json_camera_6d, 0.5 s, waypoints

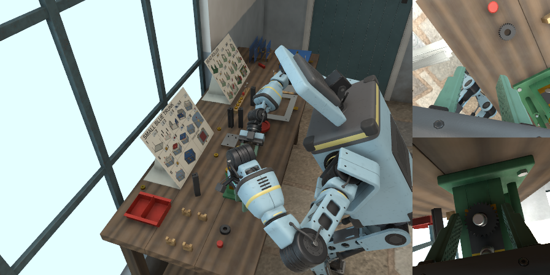R 184 92 1495, -27 93 -26, 93 18 -32, 52. L 121 223 1124, 8 78 62, -39 -55 74, 42. Base. Camera 1083, -7 -78 -62
{"right": {"position": [0.184, 0.092, 1.495], "rotation": [0.247, 0.329, 0.911, 0.931, 0.181, -0.318], "gripper": 0.052}, "left": {"position": [0.121, 0.223, 1.124], "rotation": [-0.917, 0.299, -0.264, -0.391, -0.545, 0.741], "gripper": 0.042}, "base": [0.000, 0.000, 0.000]}

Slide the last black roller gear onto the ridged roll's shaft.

{"right": {"position": [0.193, 0.071, 1.505], "rotation": [0.245, 0.322, 0.915, 0.931, 0.184, -0.314], "gripper": 0.052}, "left": {"position": [0.105, 0.241, 1.152], "rotation": [-0.785, 0.384, -0.485, -0.612, -0.365, 0.702], "gripper": 0.059}, "base": [0.000, 0.000, 0.000]}
